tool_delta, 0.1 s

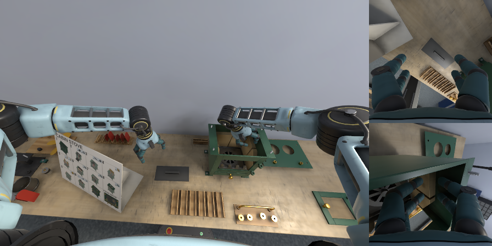R 320 555 355, 66 75 -3, 75 -66 -5, 27, tips 19 -21 131, 19 21 131, -19 21 131, -19 -21 131. L -152 551 293, -1 100 -1, 78 1 63, 91, tips 18 53 131, 19 -54 131, -19 -54 131, -19 54 131. Base. Camera 784, 0 77 64, 100 0 0

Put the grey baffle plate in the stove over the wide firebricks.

R500519460513500500501t500500500i500500500m500500500r500499500 L460518563499500539501t500500500i500500500m500500500r500500500 B500500500
